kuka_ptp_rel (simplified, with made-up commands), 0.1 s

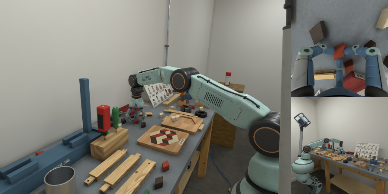R joints 11 57 40 2 74 -19, 654 -128 18, 0 0 -100, 99 13 0, 28, tips 0 -23 132, 18 11 132, -19 11 132. Torso joints 233. Base. Camera -35 677 487, 59 -76 -29, -79 -62 2

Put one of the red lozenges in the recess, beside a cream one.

PTP_REL {A1 0.01, A2 -0.36, A3 -0.12, A4 0.00, A5 0.47, A6 0.00}
GRIP(12.4)
SET_index({index_x 1.2, index_y -0.7, index_z -0.4})
